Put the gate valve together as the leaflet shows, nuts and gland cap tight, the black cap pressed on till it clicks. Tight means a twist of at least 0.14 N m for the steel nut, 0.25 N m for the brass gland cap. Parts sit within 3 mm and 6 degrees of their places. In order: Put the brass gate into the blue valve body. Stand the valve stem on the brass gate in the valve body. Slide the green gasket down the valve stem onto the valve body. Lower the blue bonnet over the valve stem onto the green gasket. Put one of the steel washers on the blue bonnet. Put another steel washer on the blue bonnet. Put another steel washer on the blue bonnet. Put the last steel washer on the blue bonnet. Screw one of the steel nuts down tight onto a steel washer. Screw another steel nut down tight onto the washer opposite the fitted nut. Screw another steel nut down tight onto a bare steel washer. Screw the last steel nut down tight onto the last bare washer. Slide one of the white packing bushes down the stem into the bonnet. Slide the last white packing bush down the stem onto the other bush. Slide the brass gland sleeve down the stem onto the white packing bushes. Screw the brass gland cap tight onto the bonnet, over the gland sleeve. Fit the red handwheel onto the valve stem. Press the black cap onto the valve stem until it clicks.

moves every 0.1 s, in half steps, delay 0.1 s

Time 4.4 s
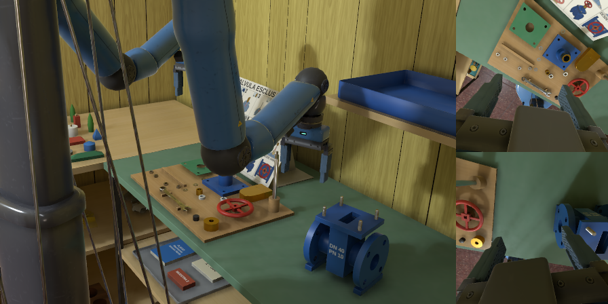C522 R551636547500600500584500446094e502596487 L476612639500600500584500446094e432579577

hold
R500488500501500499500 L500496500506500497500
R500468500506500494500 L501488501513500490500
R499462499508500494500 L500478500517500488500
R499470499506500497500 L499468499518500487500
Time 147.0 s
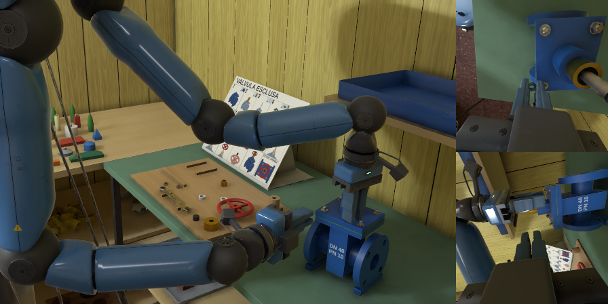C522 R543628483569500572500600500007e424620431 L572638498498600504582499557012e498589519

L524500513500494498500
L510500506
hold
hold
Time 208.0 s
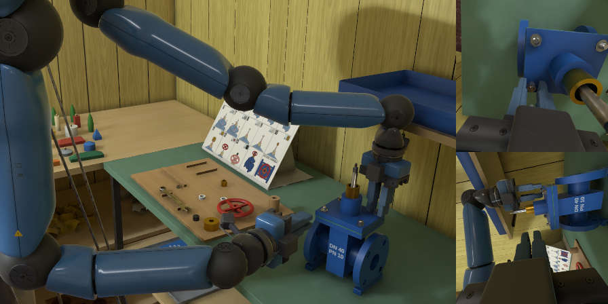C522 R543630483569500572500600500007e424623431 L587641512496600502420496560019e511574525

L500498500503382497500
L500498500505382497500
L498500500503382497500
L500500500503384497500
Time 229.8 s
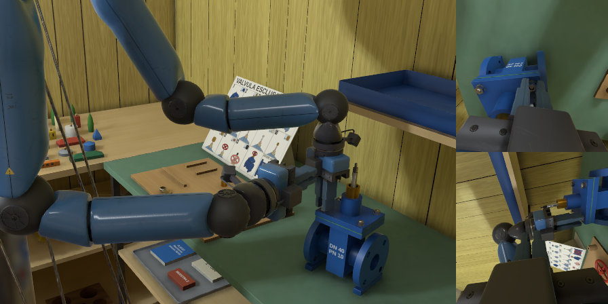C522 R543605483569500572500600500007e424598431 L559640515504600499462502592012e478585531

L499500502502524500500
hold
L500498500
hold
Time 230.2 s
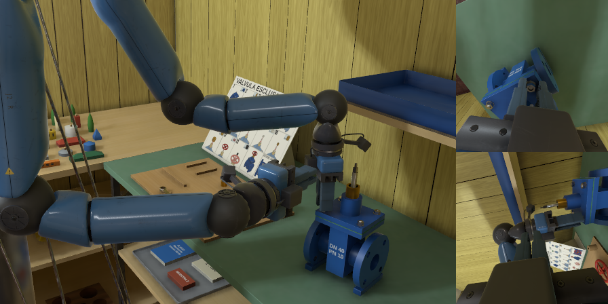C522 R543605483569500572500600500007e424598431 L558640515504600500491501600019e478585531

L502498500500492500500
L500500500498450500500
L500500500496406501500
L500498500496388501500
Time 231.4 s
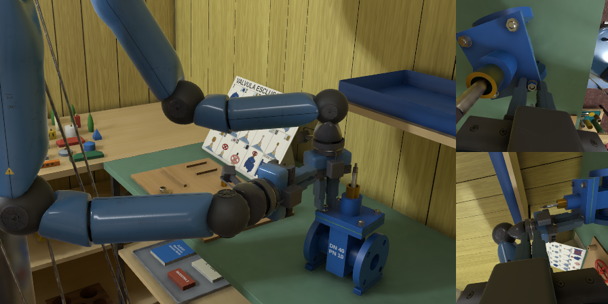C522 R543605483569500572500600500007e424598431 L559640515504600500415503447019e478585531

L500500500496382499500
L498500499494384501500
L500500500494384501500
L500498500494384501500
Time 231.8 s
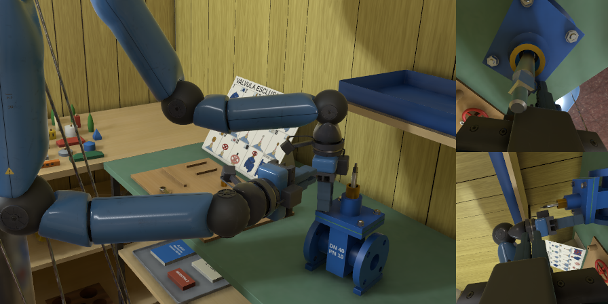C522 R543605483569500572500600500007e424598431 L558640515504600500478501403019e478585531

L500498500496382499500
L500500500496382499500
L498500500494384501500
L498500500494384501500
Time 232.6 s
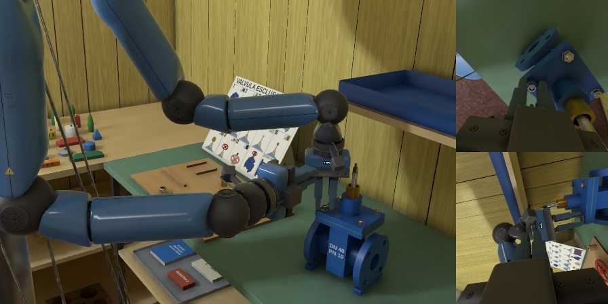C522 R543605483569500572500600500007e424598431 L559640515503600500600497509019e478585531

L500500500496414501500
L500500500498448500500
hold
L500500500500498500497
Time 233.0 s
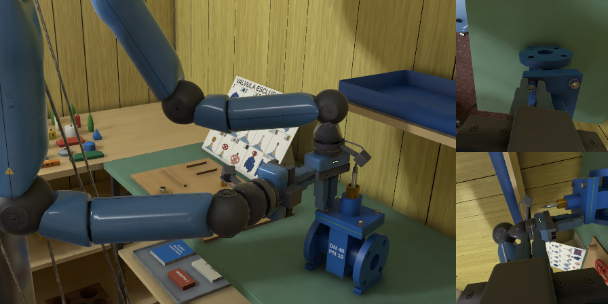C522 R543605483569500572500600500007e424598431 L558640515504600500582497557013e478585531

hold
L500500500500500500497
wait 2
L500500500502548500500
L500500500504598499500
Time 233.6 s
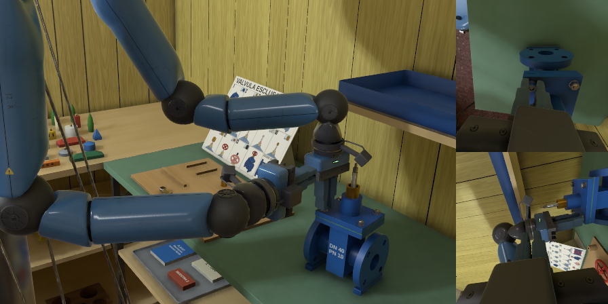C522 R543605483569500572500600500007e424598431 L558640515503600500581497558012e478585531

L500500500504614499500
L500500500504614499500
L500500500504614499500
L500500500506614499500
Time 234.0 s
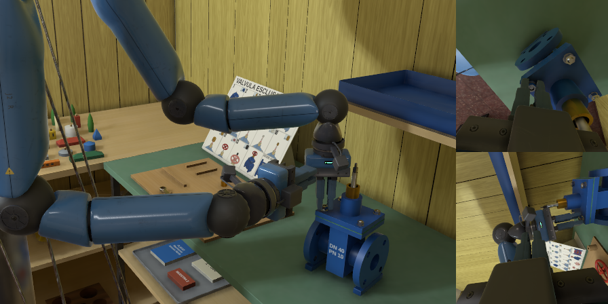C522 R543605483569500572500600500007e424598431 L559640515504600499598496483012e478585531

L498500500506614499500
L498500500504614499500
L498500500504616501500
L498500500506614500500
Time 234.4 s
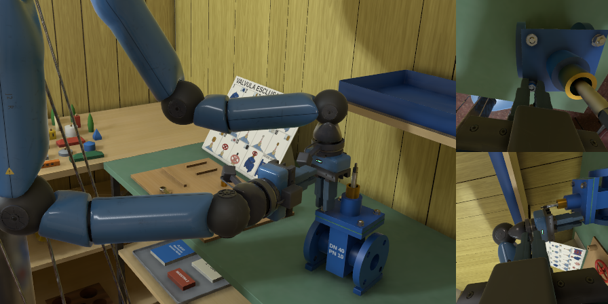C522 R543605483569500572500600500007e424598431 L559640515504600499540498409012e478585531

L498500500506614499500
L498500500504614499500
L498500500506614500500
L498500500506614500500
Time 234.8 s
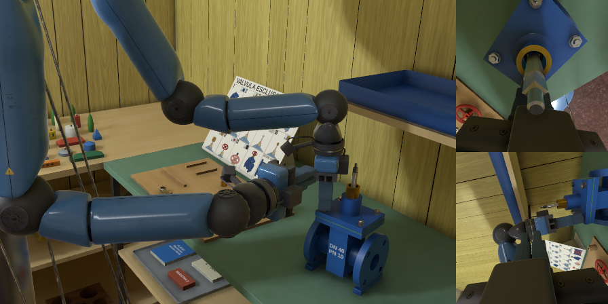C522 R543605483569500572500600500007e424598431 L559640515504600499456501410012e478585531

L499500502506614499500
L499500502504614499500
L499500502506616500500
L499500502506614499500
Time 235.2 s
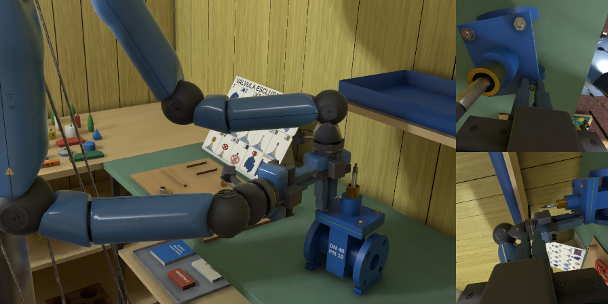C522 R543605482569500572500600500007e424598431 L559640515504600499403503476012e478585531

L499500502506614499500
L499500502506614499500
L500500502506614499500
L500500502506614499500
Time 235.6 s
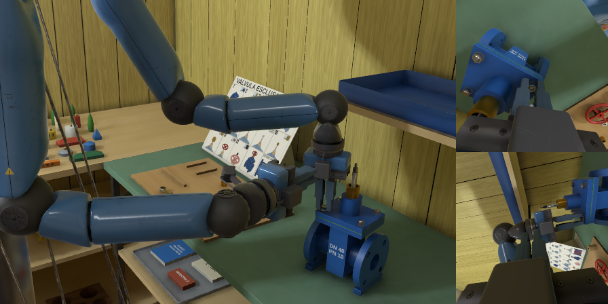C522 R543605483569500572500600500007e424598431 L558640515504600499419503559012e478585531

L500500502506614499500
L500500502504606499507
L500500502502566500500
L500498502502524500500
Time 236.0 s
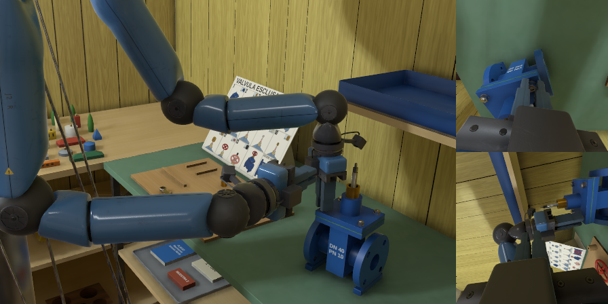C522 R543605483569500572500600500007e424598431 L558640515504600499486502599012e478585531

hold
L500500500500492500500
L500500498498450500500
L500498498496406501500
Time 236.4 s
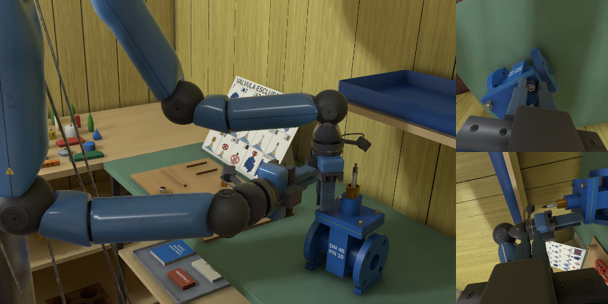C522 R543605483569500572500600500007e424598431 L559640515504600499489501599019e478585531

L500498500496386501500
L500500500496384501500
L500500500496382501500
L500500500496382499500
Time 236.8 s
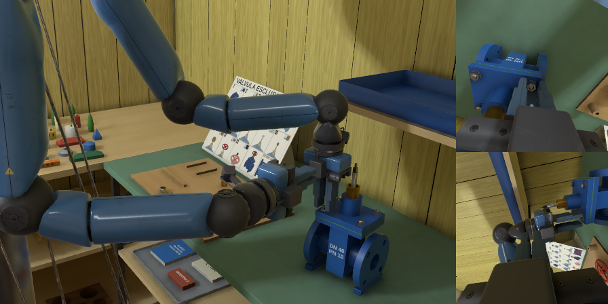C522 R543605483569500572500600500007e424598431 L559640515504600500421503562019e478585531

L500500500496382499500
L498500500494384501500
L498498500494384501500
L500498500496384501500
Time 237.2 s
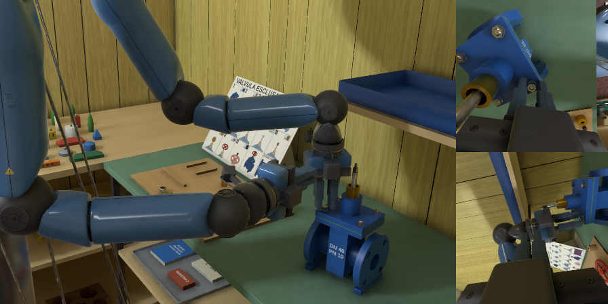C522 R543605483569500572500600500007e424598431 L559640515504600500403504477019e478585531

L500500500496384501500
L500500500494382500500
L500500500494382500500
L500500500496384501500
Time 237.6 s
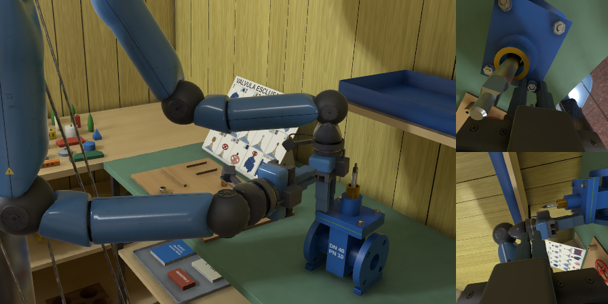C522 R543605483569500572500600500007e424598431 L559640515504600499457501410019e478585531

L500498500496384501500
L500498500494384501500
L498500500494382501500
L500500500496382501500
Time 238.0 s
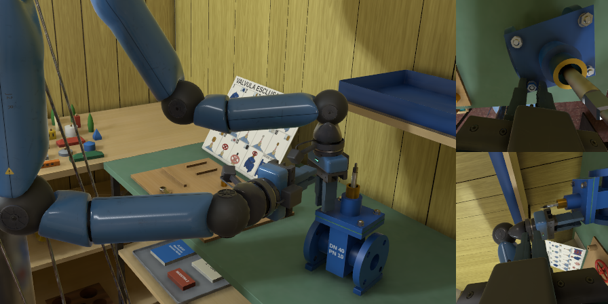C522 R543605483569500572500600500007e424598431 L559640515504600500543498410019e478585531

L500500500496384499500
L500500500496384499500
L498500500494384501500
L500498500494384501491
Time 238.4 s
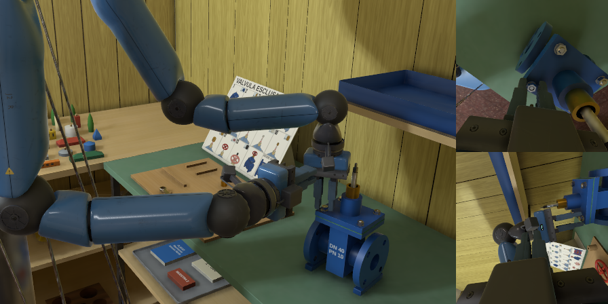C522 R543605483569500572500600500007e424598431 L559640515504600500597496476019e478585531

L500498500496396501500
L500500500498414500500
L500500500498450499500
L500500498500482498500
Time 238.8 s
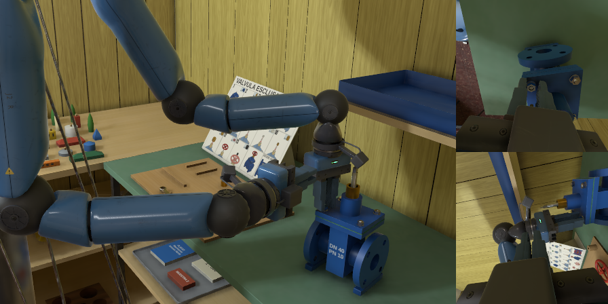C522 R543605483569500572500600500007e424598431 L559640515503600500586497552019e478585531

hold
L500498500500500500500
L500498500500502500497
L500498500500500500497
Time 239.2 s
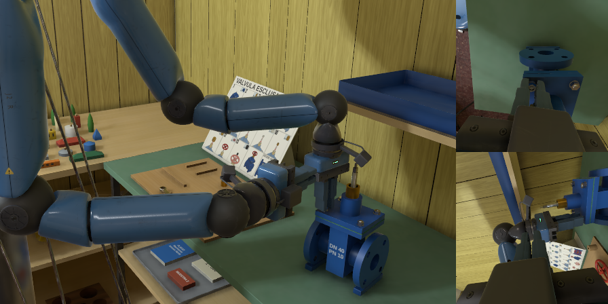C522 R543605483569500572500600500007e424598431 L559640515504600500581497558012e478585531

L500498500500500500500
hold
hold
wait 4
L500496500502548500500
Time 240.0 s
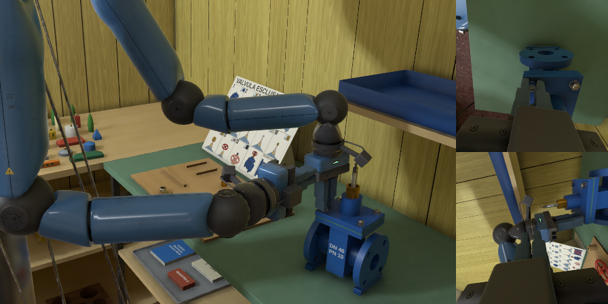C522 R543605483569500572500600500007e424598431 L559640515504600500581497558012e478585531

L500496500504596499500
L500496500504612499500
L500496500504614499500
L498496500506616499500
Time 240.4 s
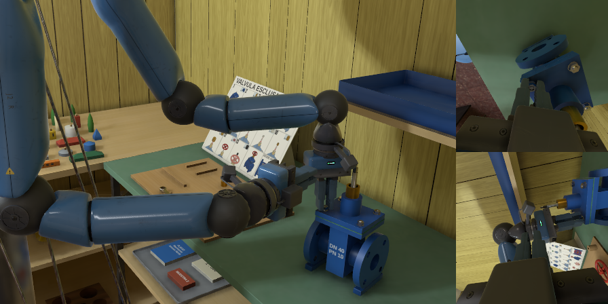C522 R543605483569500572500600500007e424598431 L559640515504600499600496505012e478585531

L498498500506616499500
L498498500504614499500
L498498500504614499500
L498498500506614499500
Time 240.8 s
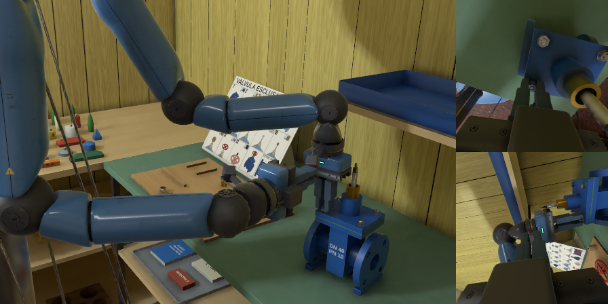C522 R543605483569500572500600500007e424598431 L559640515504600499559497419012e478585531

L498498500506614500500
L498498500506614500500
L498498500504614501500
L498498500504616499500
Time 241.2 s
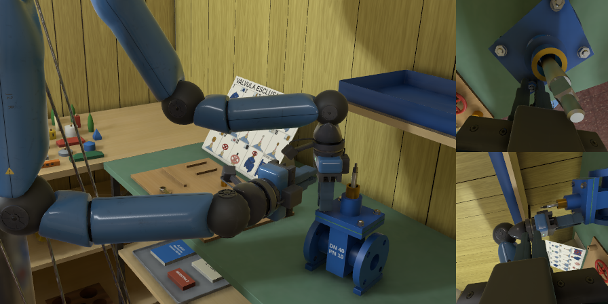C522 R543605483569500572500600500007e424598431 L559640515504600500476500403012e478585531

L499498502506616499500
L499498502506614499500
L499498502506612499500
L499498502506614499500
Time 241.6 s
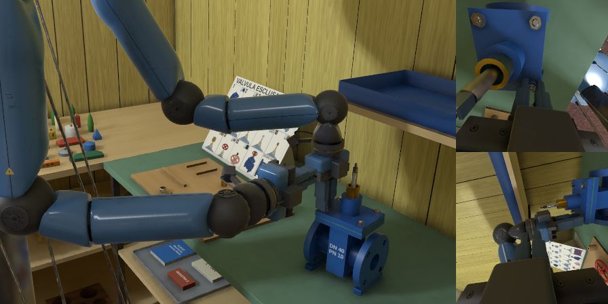C522 R543605483569500572500600500007e424598431 L559640515504600499416503447012e478585531

L499498502506614499500
L499498502506614499500
L499498502506614499500
L499498502506614499500
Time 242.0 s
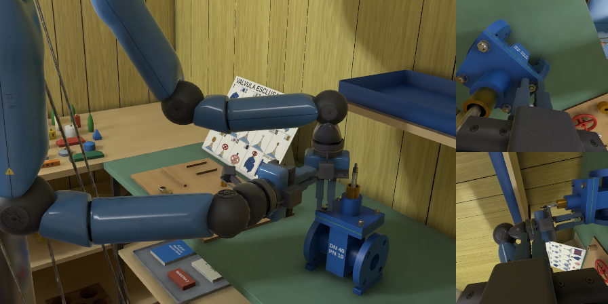C522 R543605483569500572500600500007e424598431 L559640515504600499405504530012e478585531

L499498502506614499500
L500498502506614499500
L500498502506606499507
L500498502504566499500
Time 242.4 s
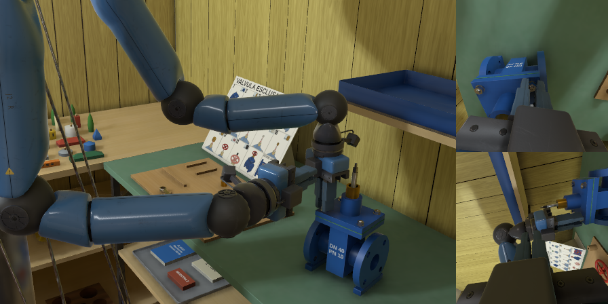C522 R543605483569500572500600500007e424598431 L559640515504600499461502592012e478585531

L500498502502524500500
hold
hold
hold
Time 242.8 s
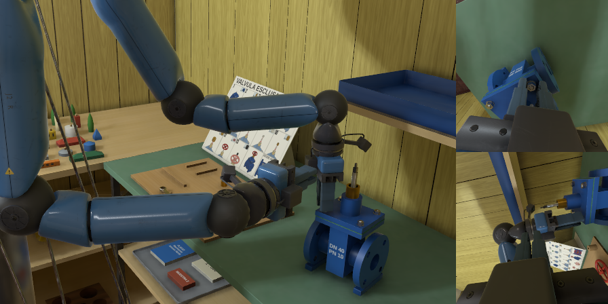C522 R543605483569500572500600500007e424598431 L559640515504600500491501600019e478585531

L498500499500492500500
L498500499498450500500
L500500500496406501500
L500498500496386501500
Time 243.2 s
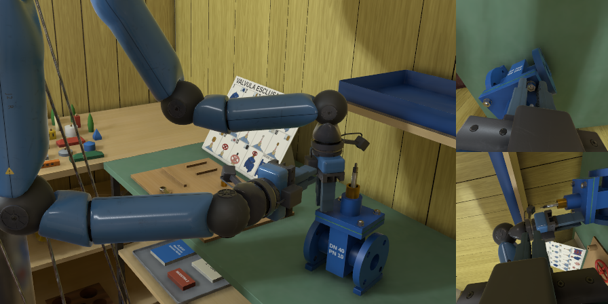C522 R543605483569500572500600500007e424598431 L558640515504600500475501597019e478585531

L500498500496384501500
L500500500494384500500
L500500500494384500500
L498500500496382501500
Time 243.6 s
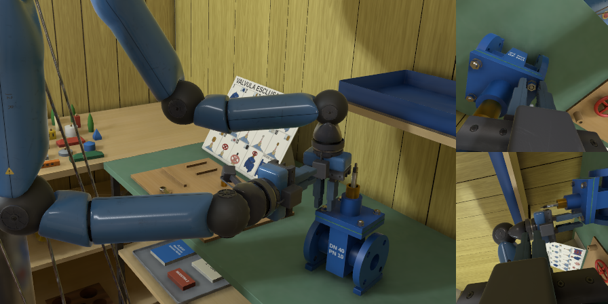C522 R543605483569500572500600500007e424598431 L559640515504600499410504543019e478585531

L500498500496382501500
L500500500494384501500
L500500500494384501500
L500500500496382501500
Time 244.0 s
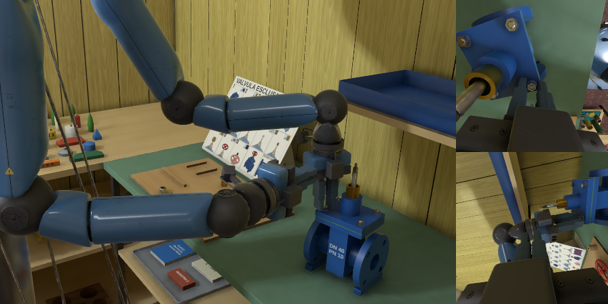C522 R543605483569500572500600500007e424598431 L559640515504600499410503456019e478585531

L500498500496382501500
L500498500496384501500
L500500500494384500500
L498500500494384500500
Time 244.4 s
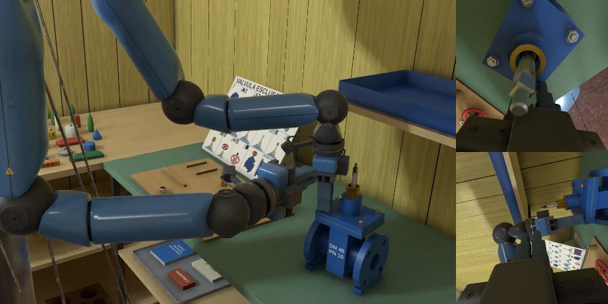C522 R543605483569500572500600500007e424598431 L559640515504600500488500401019e478585531

L498500500496382501500
L500498500496382501500
L500500500494384501500
L500500500494384500500
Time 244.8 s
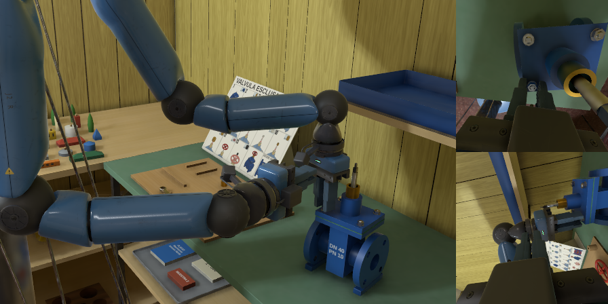C522 R543605483569500572500600500007e424598431 L559640515504600500562498421019e478585531

L500500500496382499500
L500500500496382501500
L500498500496386501491
L500498500496396501500
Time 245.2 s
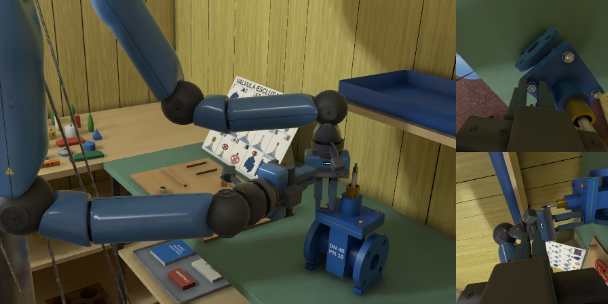C522 R543605483569500572500600500007e424598431 L559640515504600500600496499019e478585531

L498500499496414499500
L500500500498448499500
L500500500500482500496
hold
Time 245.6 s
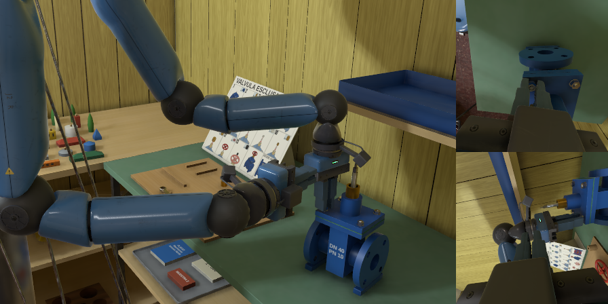C522 R543605483569500572500600500007e424598431 L559640515504600500582497557013e478585531

hold
hold
L500500500500500500506
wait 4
L500502500
hold
hold
L500502500502550500500
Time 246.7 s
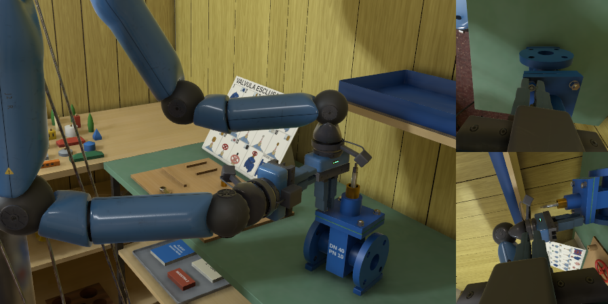C522 R543605483569500572500600500007e424598431 L559640515504600500581497558012e478585531

L500502500504598499500
L500502500504612499500
L500502500504614499500
L500502500504616501500
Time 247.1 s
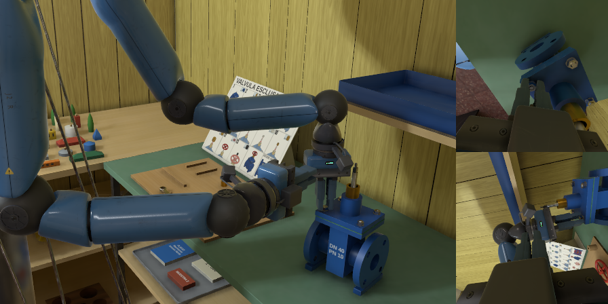C522 R543605483569500572500600500007e424598431 L559640515504600499600496494012e478585531

L498502500506616500500
L498502500506616499500
L498502500504614499500
L498502500504614501500
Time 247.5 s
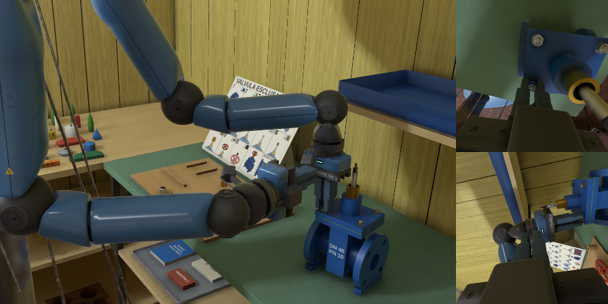C522 R543605483569500572500600500007e424598431 L559640515504600499550497414012e478585531

L498502500506614500500
L498502500506614500500
L498502500506614500500
L498502500506614499500
